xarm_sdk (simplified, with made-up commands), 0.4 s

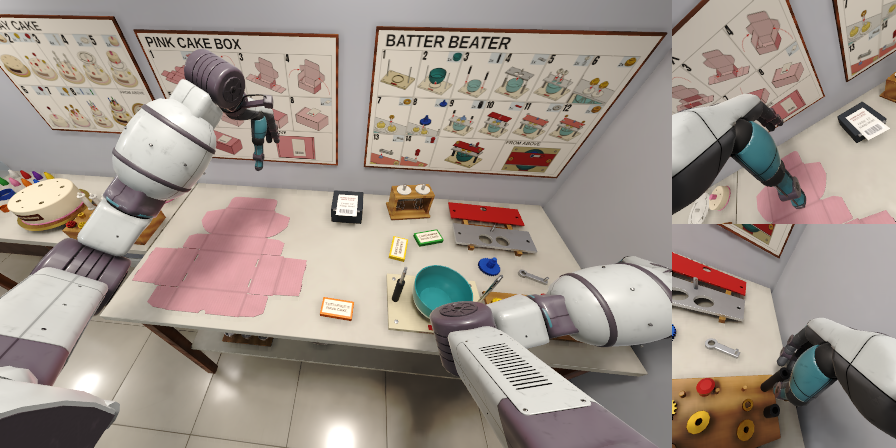R 536 -675 111, 0 1 -100, 87 -49 0, 30, tips 21 33 153, 33 83 154, 9 83 154. L 743 286 348, 0 0 -100, -100 0 0, 119, tips 21 13 152, 30 -130 154, 6 -130 154. Base. Camera 106 9 748, 68 8 -73, 12 -99 0
right.set_servo_cartesian([535.9, -675.1, 111.4, -179.8, -0.5, 60.6])
right.set_gripper_position(212)
right.move_thumb(21.3, 33.3, 153.1)
right.move_index(33.4, 83.4, 154.3)
right.move_middle(8.6, 83.3, 154.4)
left.set_servo_cartesian([742.9, 286.3, 348.4, -180.0, 0.0, -90.0])
left.set_gripper_position(850)
left.move_thumb(21.4, 13.5, 151.9)
left.move_index(29.9, -129.6, 153.6)
left.move_middle(5.8, -130.1, 154.5)
base.move(0.0, 0.0, 0.0)

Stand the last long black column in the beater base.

right.set_servo_cartesian([535.6, -675.1, 111.1, -179.8, -0.5, 60.6])
right.set_gripper_position(113)
right.move_thumb(21.4, 40.4, 153.1)
right.move_index(33.4, 76.4, 154.3)
right.move_middle(8.6, 74.7, 154.4)
left.set_servo_cartesian([742.8, 286.7, 347.9, -180.0, 0.0, -90.0])
base.move(0.0, 0.1, 0.0)
